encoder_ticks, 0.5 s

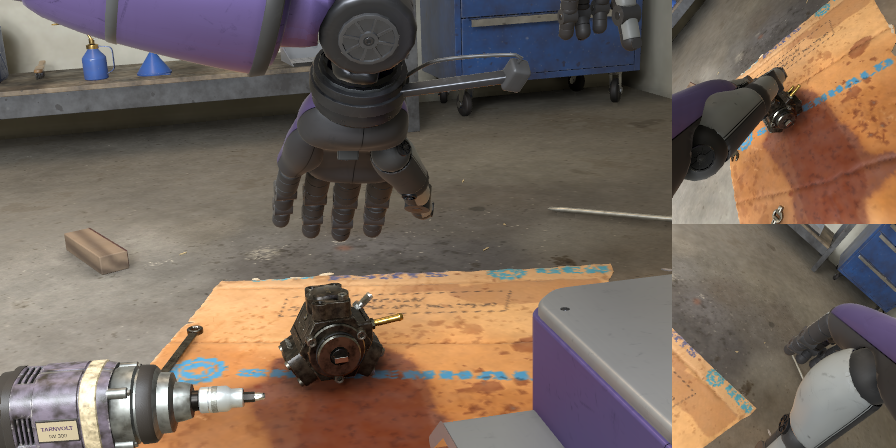R joints 65 20 -45 105 17 -94 47, 878 -142 457, 0 0 -100, 100 0 0, 168, tips 26 -19 216, 37 183 218, 7 183 219, -22 184 213, -49 181 180. L joints 68 59 -105 138 0 -79 91, 467 310 237, -8 8 -99, -99 8 9, 52, tips 97 -182 130, 47 -251 169, 8 -269 178, -31 -253 170, -70 -215 149. Torso joints 74. Camera -415 474 598, 95 -14 -30, -16 -98 -6
2787,2271,1540,3241,2245,977,2580,168,26,-19,216,37,183,218,7,183,219,-22,184,213,-49,181,180,2824,2719,854,3617,2051,1151,3083,52,97,-182,130,47,-251,169,8,-269,178,-31,-253,170,-70,-215,149,74

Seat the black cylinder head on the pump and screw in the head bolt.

done
